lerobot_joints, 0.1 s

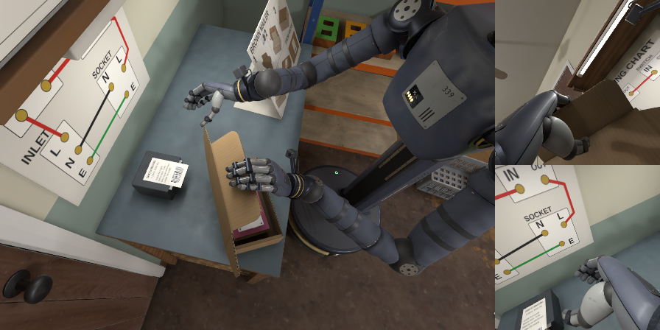R joints 38 17 -32 102 -11 -82 112, 684 -160 183, 73 36 -57, 45 -89 0, 62, tips 15 9 124, 21 85 126, 4 86 125, -12 86 121, -28 88 109. L joints 24 20 -41 104 -91 -41 103, 624 90 252, 100 -6 -5, -4 2 -100, 42, tips 15 -20 124, 21 -76 125, 4 -77 125, -13 -74 122, -27 -85 108. Torso joints 714. Base. Camera 669 313 751, -15 -44 -89, -97 22 5
{"right_j1.pos": 38.3, "right_j2.pos": 16.6, "right_j3.pos": -32.0, "right_j4.pos": 101.8, "right_j5.pos": -11.1, "right_j6.pos": -82.0, "right_j7.pos": 112.4, "right_grip.pos": 64, "right_thumb_x.pos": 15.0, "right_thumb_y.pos": 8.7, "right_thumb_z.pos": 124.4, "right_index_x.pos": 21.1, "right_index_y.pos": 85.2, "right_index_z.pos": 125.5, "right_middle_x.pos": 4.2, "right_middle_y.pos": 85.7, "right_middle_z.pos": 125.3, "right_ring_x.pos": -12.4, "right_ring_y.pos": 86.3, "right_ring_z.pos": 121.3, "right_little_x.pos": -27.6, "right_little_y.pos": 87.6, "right_little_z.pos": 109.1, "left_j1.pos": 23.6, "left_j2.pos": 20.4, "left_j3.pos": -41.4, "left_j4.pos": 103.8, "left_j5.pos": -91.4, "left_j6.pos": -40.8, "left_j7.pos": 103.1, "left_grip.pos": 43, "left_thumb_x.pos": 15.3, "left_thumb_y.pos": -19.9, "left_thumb_z.pos": 124.1, "left_index_x.pos": 20.7, "left_index_y.pos": -75.7, "left_index_z.pos": 125.1, "left_middle_x.pos": 3.8, "left_middle_y.pos": -77.2, "left_middle_z.pos": 125.2, "left_ring_x.pos": -12.7, "left_ring_y.pos": -73.6, "left_ring_z.pos": 122.0, "left_little_x.pos": -27.0, "left_little_y.pos": -85.1, "left_little_z.pos": 108.4, "t1.pos": 714.3, "forward.pos": 0.0, "left.pos": 0.0, "turn_left.pos": 0.0}

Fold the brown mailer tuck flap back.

{"right_j1.pos": 38.4, "right_j2.pos": 16.5, "right_j3.pos": -32.1, "right_j4.pos": 101.7, "right_j5.pos": -11.2, "right_j6.pos": -82.0, "right_j7.pos": 112.4, "right_grip.pos": 65, "right_thumb_x.pos": 15.1, "right_thumb_y.pos": 8.6, "right_thumb_z.pos": 124.4, "right_index_x.pos": 21.1, "right_index_y.pos": 85.0, "right_index_z.pos": 125.5, "right_middle_x.pos": 4.1, "right_middle_y.pos": 85.7, "right_middle_z.pos": 125.1, "right_ring_x.pos": -12.4, "right_ring_y.pos": 86.1, "right_ring_z.pos": 121.3, "right_little_x.pos": -27.3, "right_little_y.pos": 87.6, "right_little_z.pos": 109.4, "left_j1.pos": 21.2, "left_j2.pos": 21.3, "left_j3.pos": -42.7, "left_j4.pos": 103.0, "left_j5.pos": -95.0, "left_j6.pos": -43.3, "left_j7.pos": 107.6, "left_grip.pos": 50, "left_thumb_x.pos": 15.2, "left_thumb_y.pos": -15.6, "left_thumb_z.pos": 124.3, "left_index_x.pos": 20.7, "left_index_y.pos": -78.7, "left_index_z.pos": 125.4, "left_middle_x.pos": 3.8, "left_middle_y.pos": -78.7, "left_middle_z.pos": 125.2, "left_ring_x.pos": -12.7, "left_ring_y.pos": -79.2, "left_ring_z.pos": 122.0, "left_little_x.pos": -27.9, "left_little_y.pos": -80.1, "left_little_z.pos": 109.4, "t1.pos": 714.0, "forward.pos": 0.2, "left.pos": 0.0, "turn_left.pos": 0.0}
